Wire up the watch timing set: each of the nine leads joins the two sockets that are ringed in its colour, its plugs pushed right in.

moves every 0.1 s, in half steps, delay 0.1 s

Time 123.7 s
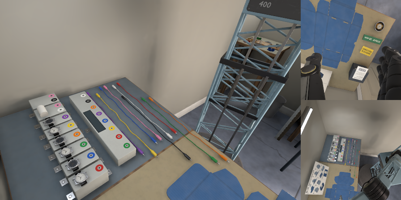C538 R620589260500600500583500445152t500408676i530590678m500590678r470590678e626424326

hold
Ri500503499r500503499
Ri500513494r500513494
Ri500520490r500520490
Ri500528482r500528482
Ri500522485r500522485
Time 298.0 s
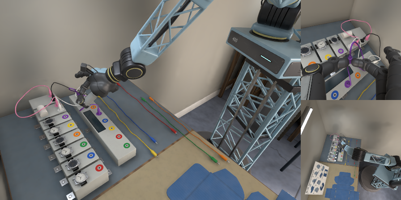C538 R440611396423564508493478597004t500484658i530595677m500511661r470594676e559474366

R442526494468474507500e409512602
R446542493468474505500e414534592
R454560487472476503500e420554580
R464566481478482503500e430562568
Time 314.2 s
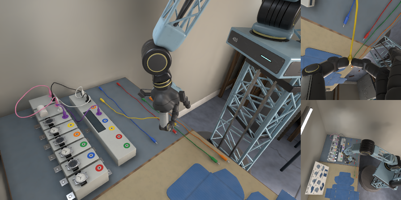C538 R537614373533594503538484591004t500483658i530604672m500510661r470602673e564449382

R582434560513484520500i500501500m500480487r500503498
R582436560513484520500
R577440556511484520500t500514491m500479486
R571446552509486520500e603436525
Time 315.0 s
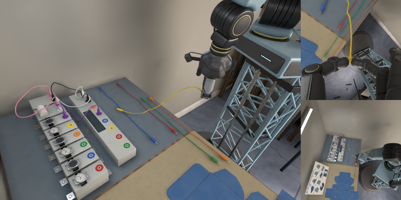C538 R565591395504598518524482595004t500483658i530606671m500510661r470605671e605418390

R501470532508490518500t500517489i500499500m500475483r500498502
R455478529505488524500
R414496512505486528500t500518488i500498501m500474482r500497501
R394516493505484528500i500496502m500473481r500499500
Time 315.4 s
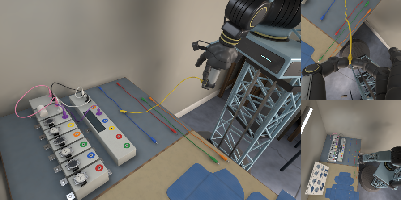C538 R561586401488597521519482596004t500483659i530604672m500510661r470603673e618414393

R388528481505484530500t500518487m500473480r500498500
R385532477503484532500t500519487i500496502m500472480r500498501
R387530479501484532500
R384530481499486530500t500520486i500498501m500471478r500498501
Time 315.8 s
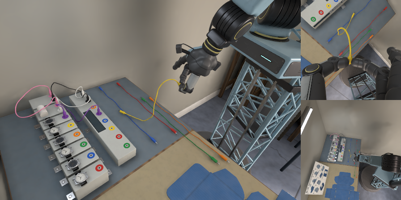C538 R538591398467592521512482598004t500483659i530601674m500510661r470600673e616424378

R385532479497486530500
R387532479495484530500t500520485i500497501m500470477r500498501
R386532481495484530500e456586433
R384532483493484530500t500521484i500497501m500469476r500498501
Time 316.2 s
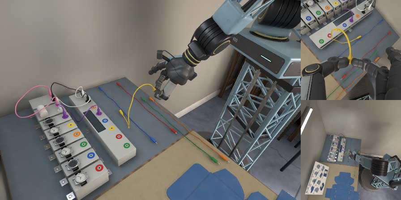C538 R514597393448584515505486599004t500483659i530598675m500510661r470598674e608438364

R386534481493484528500
R386532481491484528500t500522484m500468475r500497501
R386532483489484526500e431588470
R384532483489484526500i500499501r500498501
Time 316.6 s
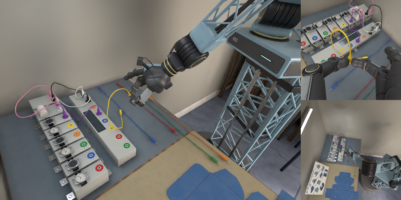C538 R490603389432573504496491599004t500483659i530596675m500510661r470596675e596455354

R384532481489484524500
R384532483489484524500e418586496
R384532485487484520500e416584506
R386534483488484518500e416586514
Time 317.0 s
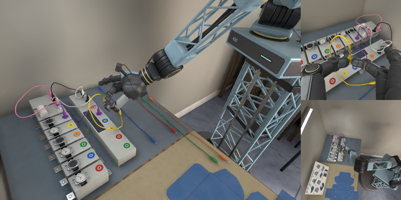C538 R466609385421561491486496599004t500484659i530595676m500510661r470595676e580472352

R386538483488484518500e415584522
R390546483488484516500e415590528
R402552483488486514500e423592528
R416558486490488512500e435594524
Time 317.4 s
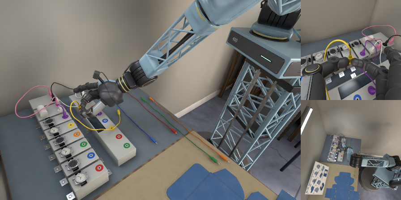C538 R443617381417551478476502597004t500484659i530595676m500510661r470595676e564489355

R442552490494492508500
R466540495
R484522498
R494510500498500502500t500521484i500499500m500469477r500499500
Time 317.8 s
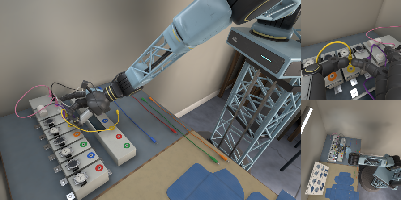C538 R433626378416547472471505596004t500484659i530595676m500510661r470595676e554503359

Rt500518487i500496501m500473482r500497502
Rt500516490i500493503m500476484r500493503
Rt500513492m500481488
Rt500512493i500499501m500482489r500498500
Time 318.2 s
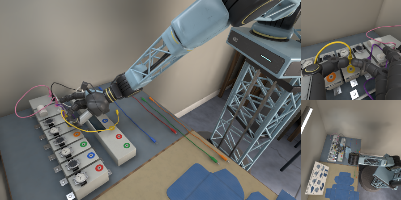C538 R432626378416546472471505596004t500483659i530590678m500510661r470591678e553505360

Ri500503499r500503499
hold
Ri500504498r500504499
R504504502504500502500
R512510506512500504500
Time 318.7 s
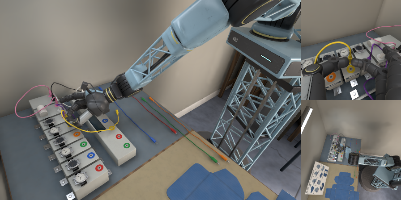C538 R432626378416546472471505596004t500483659i530592677m500510661r470593677e553505360

R514514506512500504500
R508512504508500502500
R500510504r500501499
R498508502
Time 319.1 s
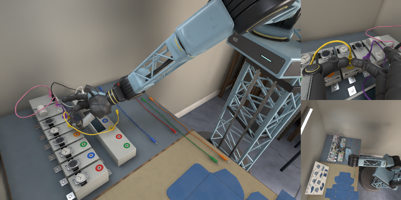C538 R434629379415546475471498596004t500483659i530594676m500510661r470594677e556508357

R500508500
R502506500e502514496
R502506502
Rt500513492m500480487
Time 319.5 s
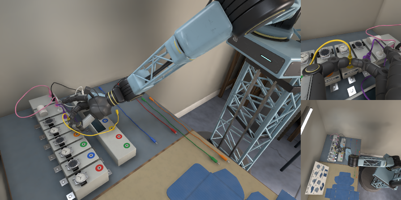C538 R434630379415546475471498596004t500484659i530594676m500510661r470594676e556510356

Rt500515491i500501500m500477485
Rt500517489m500474482
Rt500519487m500471479
Rt500521485m500469476
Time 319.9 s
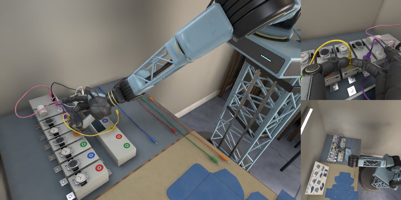C538 R434630379415546475471498596003t500483659i530595676m500510661r470594676e556510356

R500504502t500523484m500466473
R500508502
R500510502
R502512502t500524483
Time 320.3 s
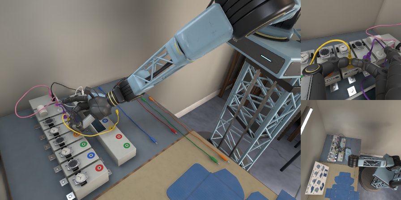C538 R434630379415546475471498596003t500483660i530595676m500510661r470594676e556510356

R502512502
R500508502
hold
hold
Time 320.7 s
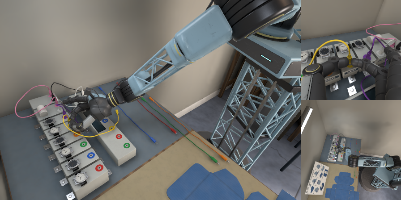C538 R434631379415545475471498596003t500483660i530595676m500510661r470594676e556511356

R500506500t500522485i500502499m500469477r500503499
R500504500t500513491i500514492m500483487r500514493
R500502500t500502497i500522487m500500497r500519489
R500500500t500498498m500507499r500521487
R500494500i500516489m500507499r500521484
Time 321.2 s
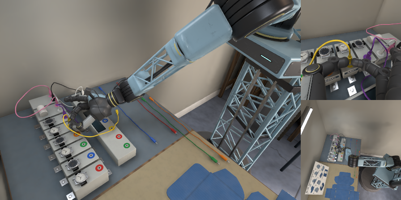C538 R434631379415546475471498596004t500484659i530611668m500511660r470608669e556511356

R500486500t500497499i500511491m500507500r500518485
R500478500m500503501r500514487
R496478500t500499500m500500501r500509491e504488498
R490484498r500502498e502492500
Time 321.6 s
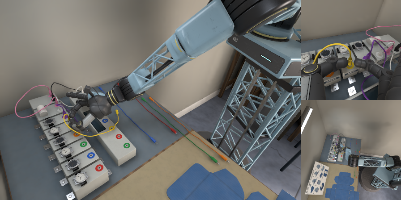C538 R434628379415546475471498596013t500481657i530624658m500518660r470629652e556508356

R488494496m500499500r500496504
R490498498r500494506
hold
Rr500497503
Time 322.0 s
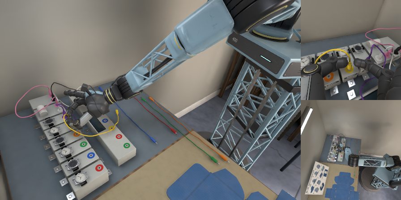C538 R432627379415546475471498596013t500481658i530625657m500517660r470627655e556507357

hold
Rt500502500m500498500
Rt500505500m500495500
Rm500495500
Rt500504500m500495500
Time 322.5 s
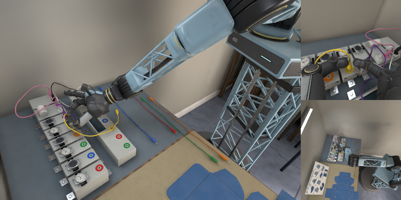C538 R432627378415546475471498596008t500483658i530625657m500514660r470625657e556507357

Rt500504500m500495500
R500502500t500499500m500499499
R500508500t500507496i500497503m500487492r500496503
R500514500t500515490i500493506m500475482r500493506
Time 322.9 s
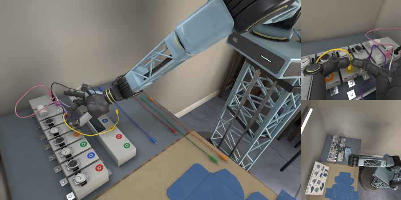C538 R432627378415546475471498596003t500485658i530625657m500511661r470625657e556507357

R500516500t500520486i500493506m500468476r500493506
R500520502i500492506r500492506
R500524502i500492506m500470478r500492506
R502528502t500519488i500492506r500492506
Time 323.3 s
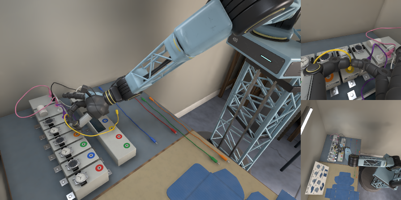C538 R432628378415545475471498596000t500487656i530616664m500509659r470616664e555509357

R500526502i500492505r500492505
R502530502i500492505r500492505
R502534502i500492505r500492505
R502538502i500492505r500492505
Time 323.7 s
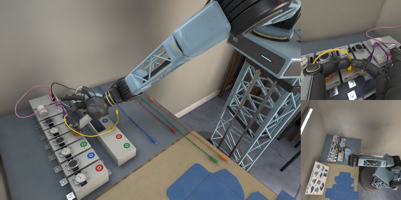C538 R431629378414545474471498596000t500487656i530607670m500509658r470606670e555510358

Ri500493504r500492504
R502540502
R502542502
Rr500496501
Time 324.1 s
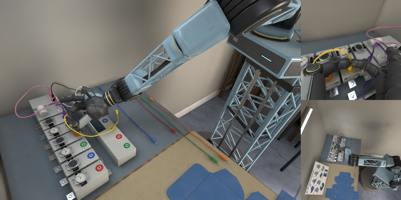C538 R431630378415545474470498596000t500487655i530599675m500509658r470597675e554510358

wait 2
R502528502t500516491i500501499m500473482r500503499
R500516500500500500500t500505497i500512493m500488493r500513494
R500508500t500493501i500520487m500506500r500522488
R500498500t500488503i500521485m500513502r500521487
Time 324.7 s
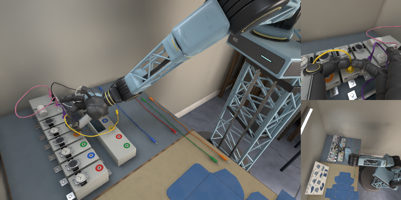C538 R431629378415546474470499596000t500487656i530601674m500509658r470598675e554509358

R506474500t500487504m500515503r500516489e512480492
R514442504t500491502i500509492r500511491e520454491
R530412509t500496500i500505496m500504501r500507494e528422493
R538398513t500500499e536402495
